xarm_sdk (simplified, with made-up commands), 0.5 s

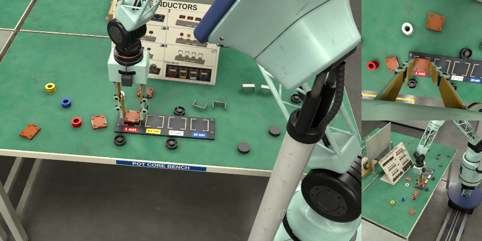R 609 385 52, -1 0 -100, -35 -94 0, 55. Base. Camera -373 542 1065, 65 -22 -73, -28 -96 5
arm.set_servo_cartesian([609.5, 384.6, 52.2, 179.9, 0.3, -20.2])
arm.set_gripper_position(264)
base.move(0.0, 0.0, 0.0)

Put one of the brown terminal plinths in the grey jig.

arm.set_servo_cartesian([609.5, 385.7, 37.2, 179.9, 0.3, -20.2])
arm.set_gripper_position(198)
base.move(-0.1, -0.1, 0.0)
